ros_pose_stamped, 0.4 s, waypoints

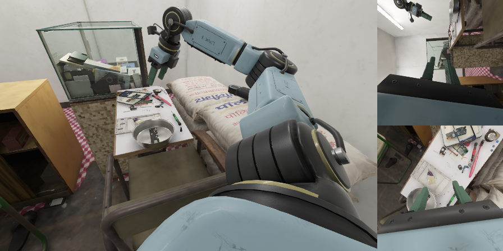R 430 -566 905, 48 1 -88, 1 -100 0, 59. L 439 -64 836, 25 -97 0, 28 8 -96, 25. Camera 59 -79 1105, 36 -74 -57, -90 -44 0
right_pose: {position: {x: 0.4301, y: -0.5659, z: 0.9050}, orientation: {x: -0.969, y: -0.007, z: -0.248, w: 0.003}}
right_gripper: {position: 0.0595}
left_pose: {position: {x: 0.4389, y: -0.0637, z: 0.8364}, orientation: {x: 0.014, y: 0.708, z: -0.680, w: 0.192}}
left_gripper: {position: 0.0253}

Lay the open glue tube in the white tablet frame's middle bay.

right_pose: {position: {x: 0.4264, y: -0.5699, z: 0.9050}, orientation: {x: -0.969, y: -0.007, z: -0.247, w: 0.002}}
left_pose: {position: {x: 0.4390, y: -0.0638, z: 0.8366}, orientation: {x: 0.014, y: 0.708, z: -0.680, w: 0.192}}
